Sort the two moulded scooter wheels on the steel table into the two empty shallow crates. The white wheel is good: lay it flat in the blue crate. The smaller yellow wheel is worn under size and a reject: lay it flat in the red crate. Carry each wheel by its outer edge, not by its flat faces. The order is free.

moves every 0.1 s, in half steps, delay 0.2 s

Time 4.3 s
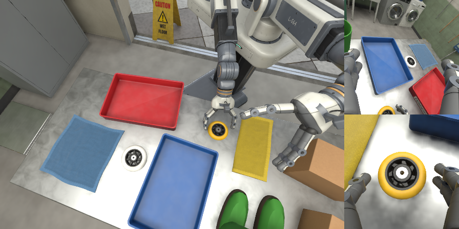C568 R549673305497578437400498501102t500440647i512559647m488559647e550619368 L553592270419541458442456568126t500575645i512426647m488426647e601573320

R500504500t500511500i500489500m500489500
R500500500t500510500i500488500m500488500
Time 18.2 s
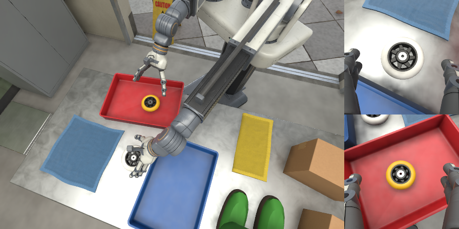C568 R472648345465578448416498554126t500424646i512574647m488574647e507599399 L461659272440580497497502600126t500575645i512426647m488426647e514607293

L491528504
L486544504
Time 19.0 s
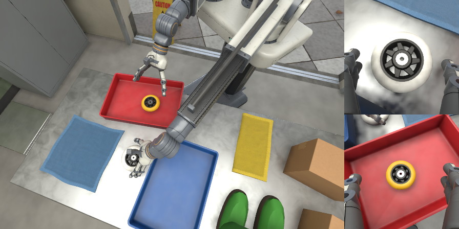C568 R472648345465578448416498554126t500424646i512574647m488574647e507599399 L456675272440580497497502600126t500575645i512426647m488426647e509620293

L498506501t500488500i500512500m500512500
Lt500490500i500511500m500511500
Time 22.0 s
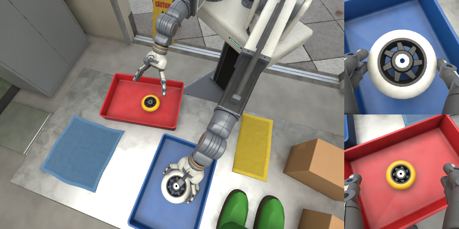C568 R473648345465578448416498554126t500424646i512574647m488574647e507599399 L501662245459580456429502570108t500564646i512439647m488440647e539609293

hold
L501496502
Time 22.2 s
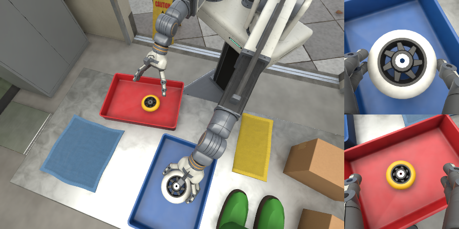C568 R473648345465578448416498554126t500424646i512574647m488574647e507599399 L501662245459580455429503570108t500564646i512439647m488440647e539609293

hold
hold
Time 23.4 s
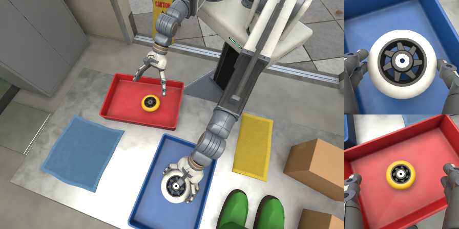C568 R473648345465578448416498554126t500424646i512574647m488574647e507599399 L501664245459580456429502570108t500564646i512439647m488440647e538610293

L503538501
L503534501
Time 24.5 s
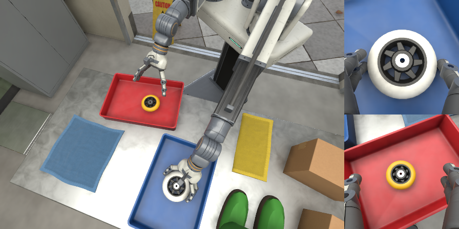C568 R473648345465578448416498554126t500424646i512574647m488574647e507599399 L501676245459580456429502570116t500569646i512435647m488436647e538621293

L501490502
L502480504m500498500
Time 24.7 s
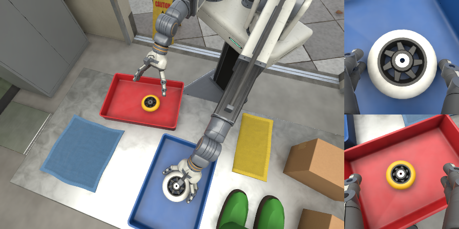C568 R473648345465578448416498554126t500424646i512574647m488574647e507599399 L501676245459580456429502570126t500574646i512427647m488428647e538621293

L504462509
L509440516
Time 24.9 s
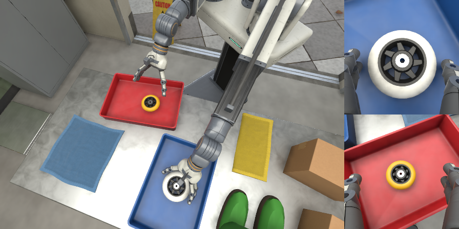C568 R473648345465578448416498554126t500424646i512574647m488574647e507599399 L501674245459580456429502570126t500575646i512426647m488426647e538620293

L516426528
L523420538
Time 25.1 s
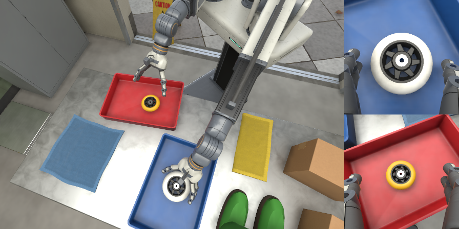C568 R472648345465578448416498554126t500424646i512574647m488574647e507599399 L502669246459580456429503570126t500575646i512426647m488426647e539615294

L525424544
L526432545
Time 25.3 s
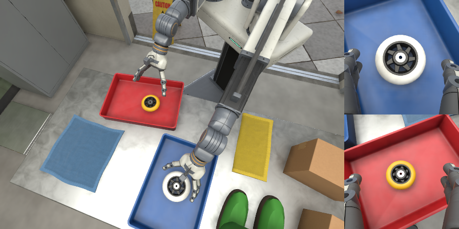C568 R473648345465578448416498554126t500424646i512574647m488574647e507599399 L504660250459580456429503570126t500575646i512426647m488426647e542608298

L520448537
L512464523
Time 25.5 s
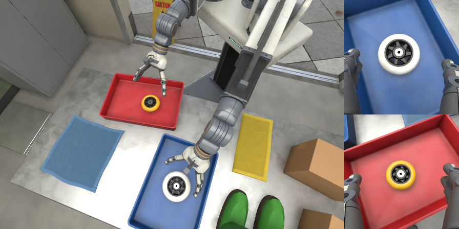C568 R473648346465578448416498554126t500424646i512574647m488574647e507599399 L507653255459580456428502570126t500575646i512426647m488426647e544602303

L507478510
hold
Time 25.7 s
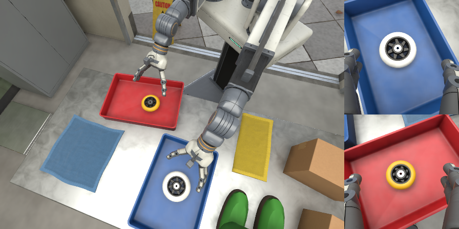C568 R473648346465578448416498554126t500424646i512574647m488574647e507599399 L508649257459580456429503570126t500575646i512426647m488426647e546599306

hold
L501498502
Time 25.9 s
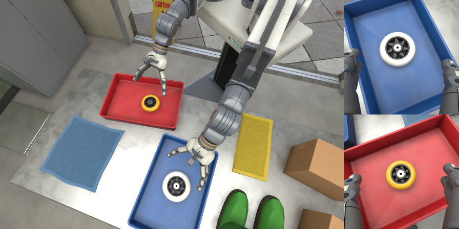C568 R473648346465578448416498554126t500424646i512574647m488574647e507599399 L509648258459580456429503570126t500575646i512426647m488426647e546598306

hold
hold
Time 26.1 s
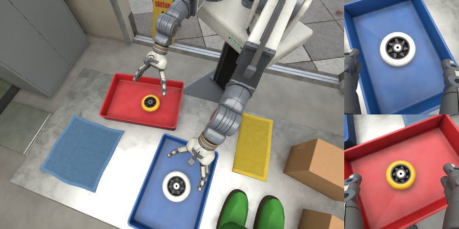C568 R473648345465578448416498554126t500424646i512574647m488574647e507599399 L509648257459580456429502570126t500575646i512426647m488426647e546598306

hold
hold
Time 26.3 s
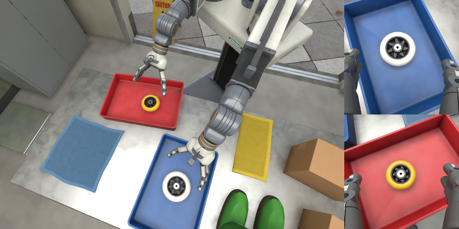C568 R473648345465578448416498554126t500424646i512574647m488574647e507599399 L509648258459580456429502570126t500575646i512426647m488426647e546598306

hold
hold
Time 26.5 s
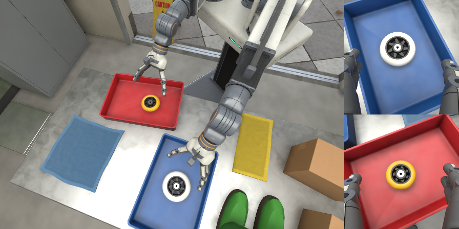C568 R473648345465578448416498554126t500424646i512574647m488574647e507599399 L509648258459580456429502570126t500575646i512426647m488426647e546598306

hold
hold
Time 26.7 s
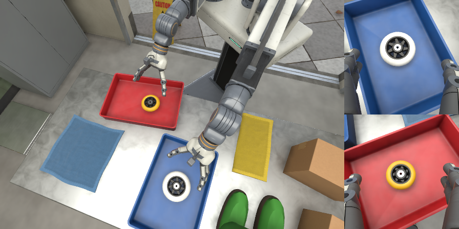C568 R473648345465578448416498554126t500424646i512574647m488574647e507599399 L509648258459580456429502570126t500575646i512426647m488426647e546598306

done
